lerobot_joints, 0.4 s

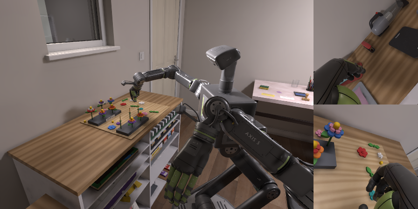R joints 115 62 -111 100 66 -100 105, 489 -428 127, 0 1 -100, 30 -95 -1, 13, tips 17 27 107, 17 67 107, 6 43 74, -10 40 66, -22 39 60. L joints 83 93 -45 124 76 -107 62, 336 455 236, 0 0 -100, -77 -64 0, 96, tips 15 12 123, 21 -106 124, 4 -106 125, -13 -107 122, -28 -104 102. Torso joints 363. Base. Camera 449 826 637, -10 -91 -40, -99 10 1
{"right_j1.pos": 114.8, "right_j2.pos": 62.0, "right_j3.pos": -111.1, "right_j4.pos": 100.0, "right_j5.pos": 66.3, "right_j6.pos": -99.7, "right_j7.pos": 105.4, "right_grip.pos": 13, "right_thumb_x.pos": 17.4, "right_thumb_y.pos": 27.2, "right_thumb_z.pos": 106.7, "right_index_x.pos": 17.4, "right_index_y.pos": 66.9, "right_index_z.pos": 107.5, "right_middle_x.pos": 5.8, "right_middle_y.pos": 43.0, "right_middle_z.pos": 74.1, "right_ring_x.pos": -9.5, "right_ring_y.pos": 40.3, "right_ring_z.pos": 65.9, "right_little_x.pos": -21.7, "right_little_y.pos": 38.6, "right_little_z.pos": 59.8, "left_j1.pos": 83.0, "left_j2.pos": 93.2, "left_j3.pos": -44.7, "left_j4.pos": 124.2, "left_j5.pos": 76.2, "left_j6.pos": -107.2, "left_j7.pos": 61.7, "left_grip.pos": 100, "left_thumb_x.pos": 15.0, "left_thumb_y.pos": 12.0, "left_thumb_z.pos": 123.1, "left_index_x.pos": 21.1, "left_index_y.pos": -105.6, "left_index_z.pos": 124.2, "left_middle_x.pos": 4.0, "left_middle_y.pos": -106.2, "left_middle_z.pos": 125.3, "left_ring_x.pos": -12.6, "left_ring_y.pos": -106.9, "left_ring_z.pos": 121.5, "left_little_x.pos": -28.2, "left_little_y.pos": -104.4, "left_little_z.pos": 102.2, "t1.pos": 363.1, "forward.pos": 0.0, "left.pos": 0.0, "turn_left.pos": 0.0}

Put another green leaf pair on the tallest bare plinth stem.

{"right_j1.pos": 110.0, "right_j2.pos": 65.0, "right_j3.pos": -113.7, "right_j4.pos": 87.1, "right_j5.pos": 63.7, "right_j6.pos": -96.5, "right_j7.pos": 107.5, "right_grip.pos": 13, "right_thumb_x.pos": 17.4, "right_thumb_y.pos": 26.6, "right_thumb_z.pos": 106.6, "right_index_x.pos": 16.7, "right_index_y.pos": 66.9, "right_index_z.pos": 107.3, "right_middle_x.pos": 5.8, "right_middle_y.pos": 43.1, "right_middle_z.pos": 74.3, "right_ring_x.pos": -9.5, "right_ring_y.pos": 40.4, "right_ring_z.pos": 65.7, "right_little_x.pos": -21.5, "right_little_y.pos": 39.1, "right_little_z.pos": 59.4, "left_j1.pos": 82.9, "left_j2.pos": 93.3, "left_j3.pos": -44.8, "left_j4.pos": 124.3, "left_j5.pos": 76.1, "left_j6.pos": -107.1, "left_j7.pos": 61.7, "left_grip.pos": 100, "left_thumb_x.pos": 15.0, "left_thumb_y.pos": 12.0, "left_thumb_z.pos": 123.1, "left_index_x.pos": 21.1, "left_index_y.pos": -105.6, "left_index_z.pos": 124.2, "left_middle_x.pos": 4.0, "left_middle_y.pos": -106.2, "left_middle_z.pos": 125.3, "left_ring_x.pos": -12.6, "left_ring_y.pos": -106.9, "left_ring_z.pos": 121.5, "left_little_x.pos": -28.2, "left_little_y.pos": -104.3, "left_little_z.pos": 102.2, "t1.pos": 363.6, "forward.pos": 0.0, "left.pos": 0.0, "turn_left.pos": 0.0}
